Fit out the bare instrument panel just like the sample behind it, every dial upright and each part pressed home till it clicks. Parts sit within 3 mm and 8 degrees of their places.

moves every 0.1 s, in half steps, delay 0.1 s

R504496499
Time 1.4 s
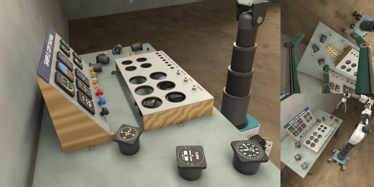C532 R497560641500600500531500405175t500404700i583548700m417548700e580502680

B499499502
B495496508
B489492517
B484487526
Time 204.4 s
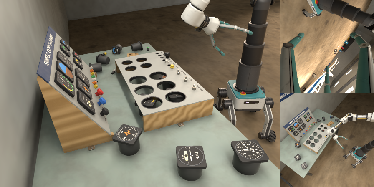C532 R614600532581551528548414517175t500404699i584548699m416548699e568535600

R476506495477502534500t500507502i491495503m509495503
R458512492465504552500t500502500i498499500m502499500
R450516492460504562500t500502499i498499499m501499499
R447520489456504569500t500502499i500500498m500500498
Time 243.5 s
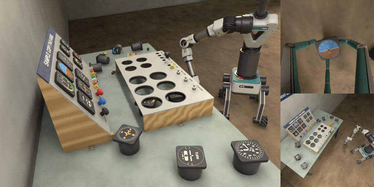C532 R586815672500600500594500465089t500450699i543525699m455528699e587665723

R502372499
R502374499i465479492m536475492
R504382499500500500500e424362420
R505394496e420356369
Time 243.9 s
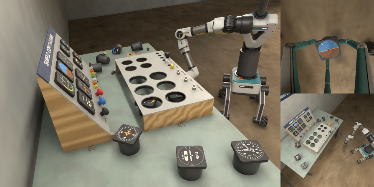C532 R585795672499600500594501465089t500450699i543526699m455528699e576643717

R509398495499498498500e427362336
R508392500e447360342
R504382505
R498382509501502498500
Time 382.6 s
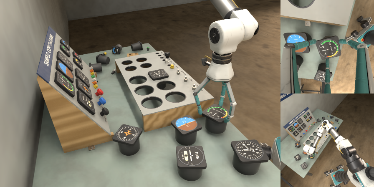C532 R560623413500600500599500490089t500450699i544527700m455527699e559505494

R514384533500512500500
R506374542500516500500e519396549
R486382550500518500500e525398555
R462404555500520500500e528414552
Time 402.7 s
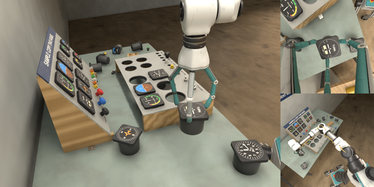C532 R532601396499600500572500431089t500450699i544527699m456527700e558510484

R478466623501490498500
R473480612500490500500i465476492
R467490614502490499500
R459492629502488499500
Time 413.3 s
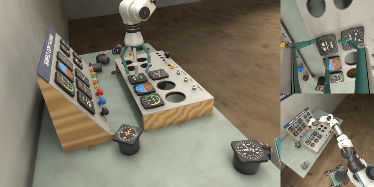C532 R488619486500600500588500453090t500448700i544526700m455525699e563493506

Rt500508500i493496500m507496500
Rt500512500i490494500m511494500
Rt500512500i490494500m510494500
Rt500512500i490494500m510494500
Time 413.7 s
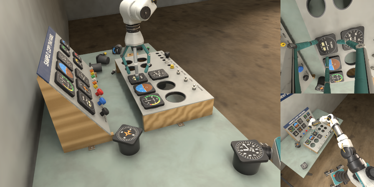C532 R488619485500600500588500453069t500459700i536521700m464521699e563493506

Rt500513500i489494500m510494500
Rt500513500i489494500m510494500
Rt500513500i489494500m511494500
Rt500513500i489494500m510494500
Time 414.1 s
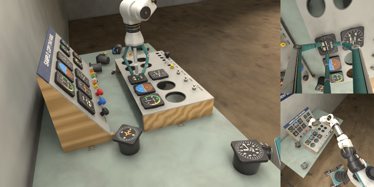C532 R488619486500600500588500453038t500476700i522513700m477513699e563493506

Rt500506500i491494500m510494500
Rt500504500i495497500m505498500
Rt500503499i498499499
R504500499t500501500i499499500m501499500
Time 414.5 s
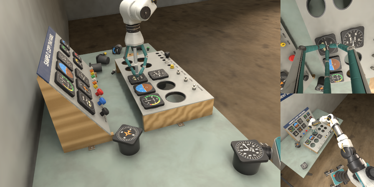C532 R488619486500600500588500453015t500486700i512507700m488507700e563493506

R504510499
R504524499m501499500
R504536501
R504538501
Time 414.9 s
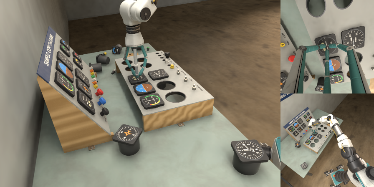C532 R488621485500600500588500453013t500487700i511506700m488506699e563495505

R504530501
R504526501
R504512501
R504498501t500503499i497498499m503498499
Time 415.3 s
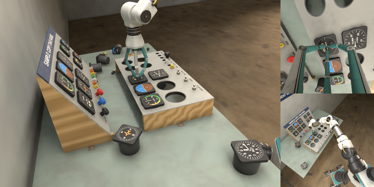C532 R488622485499600500588501453013t500487699i511507699m488507699e562496504

R504494501t500507498i492495497m508495497
Rt500510496i488493495m512493495
Rt500497501i503502502m497502502
hold
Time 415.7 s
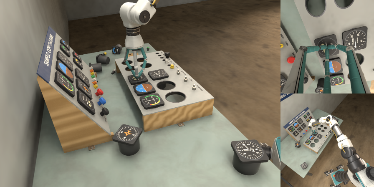C532 R487622486500600500588500453000t500493697i505503696m495503696e562495505

hold
Rt500498501i503502501m497502501
hold
hold
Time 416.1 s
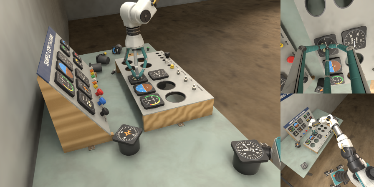C532 R488622485500600500588500453013t500487700i511506700m489507700e563494505

R502498501
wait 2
Rm500499500
hold
Ri499499500m501499500
hold
R512486490t500498500i502501500m498501500
R525466472500502500500
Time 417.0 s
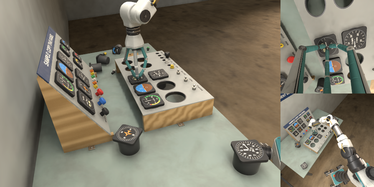C532 R488622486500600500588500453013t500487700i511506700m489506700e563494505

R545458441500504500500t500496500i505503500m495503500e510480520
R571466408500506500500t500495500i505503500m495503500e510480520
R589480384500508500500
R599490369500508500500t500493500i506503500m494504500
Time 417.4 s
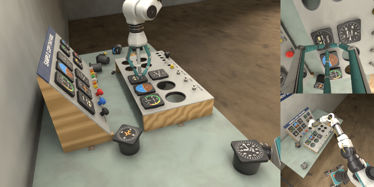C532 R495617476500600500587500451025t500481700i517510700m483509700e565489509

R600496366500508500500t500496500i503502500m497502500
R600500366500508500500t500492500i507504500m493504500
R593498377498508499500t500497500i503502500m497502500
R581498393498508499500t500493500i506504500m494504500
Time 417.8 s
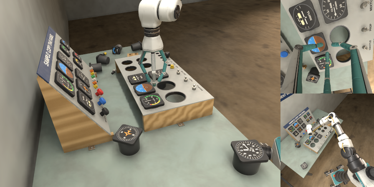C532 R511616454500600501585501447041t500473700i523513700m477513700e564489508

R572496406t500497500i503501500m497501500
R571498408500506500500t500492500i507504500m493504500
R578498398500506500500t500497500i503501500m497501500
R587498385500508500500t500493500i506504500m494504500
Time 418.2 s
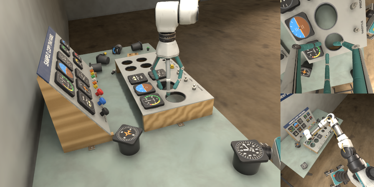C532 R522616438500600501583500444055t500466700i529517700m471517700e562493504

R592498379498508501500t500497500i503502500m497502500
R587498385498508501500t500493500i507504500m493504500
R578498398t500497500i503502500m497502500
R569496409499506498500t500493500i506504500m494504500
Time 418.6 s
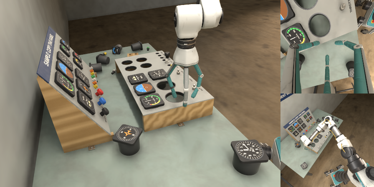C532 R536616419500600500580501440068t500459700i535520700m465520700e560501496

R571498408499506498500t500497500i503502500m497502500
R580498395500508500500t500492500i507504500m493504500
R590500382500508500500t500496500i503502500m497502500
R598498371500508500500t500492500i507504500m493504500
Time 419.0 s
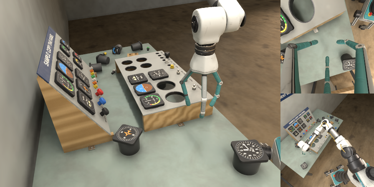C532 R548617403500600500578500437083t500452700i541524700m459524700e558510486

R600496366500508500500t500497500i503502500m497502500e501564396
R601496368500508500500t500493500i507504500m493504500
R590502382498508501500t500496500i504502500m496502500
R572516406t500492500i507504500m493504500
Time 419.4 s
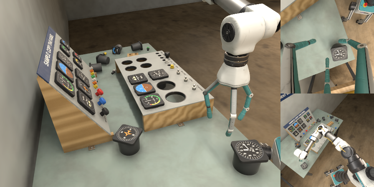C532 R564617382500600501575500434097t500445700i548528700m452528700e559521468

R548522438498504501500t500491500i508504500m492504500
R529518464
hold
R507502496
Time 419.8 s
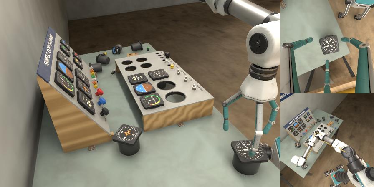C532 R571620371500600500573500432116t500435700i556532700m444532700e561526460

R506500498500500500500
hold
hold
hold
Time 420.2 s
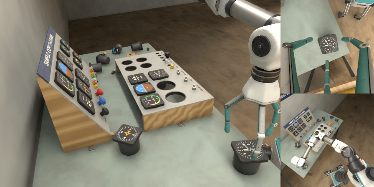C532 R572620370500600500573500432116t500435700i556532700m444532700e561526459

hold
hold
hold
R501498504
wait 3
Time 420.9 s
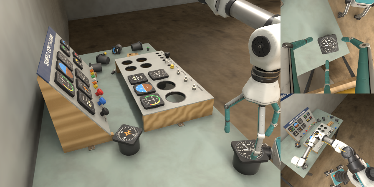C532 R572620371500600500573500432116t500435700i556532700m444532700e561526460

hold
R502516501
R501536504500502500500
R501550504
R501552504t500502500i498499500m502499500
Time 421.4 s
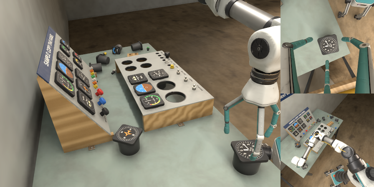C532 R572624371500600500573500432116t500435700i556532700m444532700e562528459

R501538502t500507500i494496500m506496500
R502522501t500511500i490495500m510495500
Rt500511500i490495500m510495500
Rt500511500i490494500m510494500
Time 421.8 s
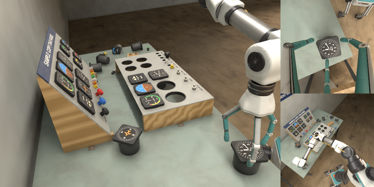C532 R571630371500600500573500431098t500445700i548528700m452528700e563530459

Rt500512500i501500500m499500500
Rt500506499i491495499m509495499
Rt500516497i476486496m524486496
R504492501t500526495i462477492m538477492
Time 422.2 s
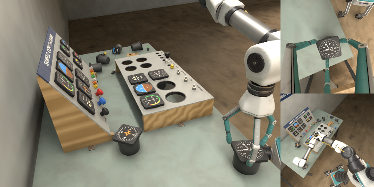C532 R571630371500600500573500431091t500450699i546527699m454527699e563530459

R507462508t500528495i462478492m538478492
R511426517500498500500i463479493m537479493
R520388538498496501500
R526368561500494500500t500527496m536478493
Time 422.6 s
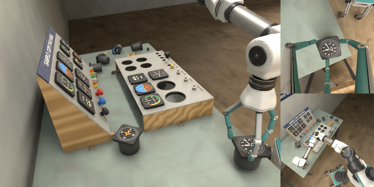C532 R573622373500600500573500432090t500451699i545527699m455527699e561526462

R525364584500490500500i464477493
R515372600500490500500
R497398609500488500500
R480426610502490499500
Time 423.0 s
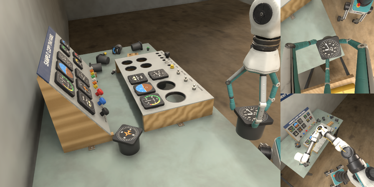C532 R575602388500600499577500436090t500451699i545527699m455527699e558513477

R467456601502490499500
R459478593502492499500
R446490599502490499500
R437494612502490499500
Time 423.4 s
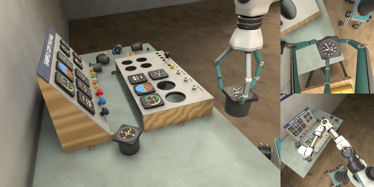C532 R568597404500600500580500440090t500451699i545527699m455527699e559502493

R431494618500488500500
R434494615500490500500e534430588
R440492601500490500500
R443496590500492500500
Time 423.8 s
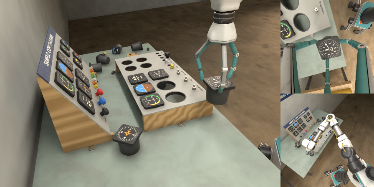C532 R557597422500600500584500445090t500451699i545527699m455527699e564490508

R432500589500492500500
R413506594501490502500
R393516590501490502500
R378524575501492502500
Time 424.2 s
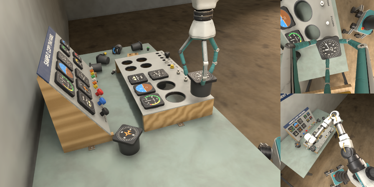C532 R543599436500600500587500450090t500451699i545527699m455527699e568483515

R391534555i464478492m536477493
R415536536501496502500
R449528519
R474514512
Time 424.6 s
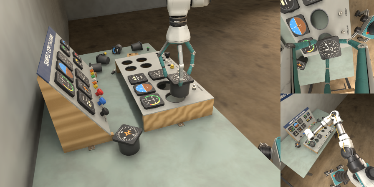C532 R527605444500600500588500452090t500451699i545527699m455527699e567485513

R492504507
hold
R502496501
R502496501500500500500
hold
